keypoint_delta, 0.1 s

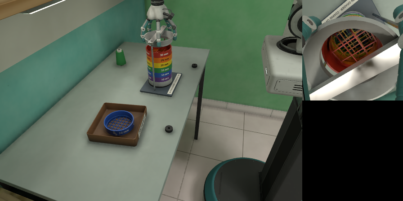R 14 400 1021, 0 100 0, -94 0 34, 138, tips 0 -78 147, 89 -29 145, 45 62 147, -44 62 147, -89 -29 145. Camera 671, -4 61 79, 100 6 0

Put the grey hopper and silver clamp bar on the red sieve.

R500502500486500505514500495t500519502i501500500m489485502r512487502l500500500
